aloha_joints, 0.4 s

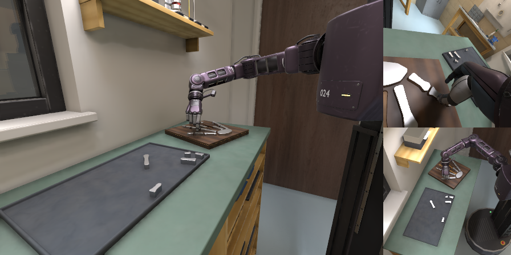R joints 82 76 -95 92 123 -65 -77, 424 -317 61, -1 -2 -100, 14 99 -2, 18, tips 12 18 105, 12 61 105, 5 36 61, -8 34 54, -18 33 49. Torso joints 629. Base. Camera 456 416 260, -1 -97 -26, -100 1 -2
[1.431, 1.318, -1.666, 1.602, 2.151, -1.143, -1.349, 0.23, 0.012, 0.018, 0.105, 0.012, 0.061, 0.105, 0.005, 0.036, 0.061, -0.008, 0.034, 0.054, -0.018, 0.033, 0.049, 0.629, 0.000, 0.000, 0.000]

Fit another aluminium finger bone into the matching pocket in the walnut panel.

[1.501, 1.174, -1.709, 1.702, 2.072, -1.006, -1.075, 0.22, 0.012, 0.018, 0.105, 0.012, 0.060, 0.105, 0.005, 0.036, 0.062, -0.008, 0.033, 0.055, -0.018, 0.033, 0.049, 0.630, 0.000, 0.000, 0.000]
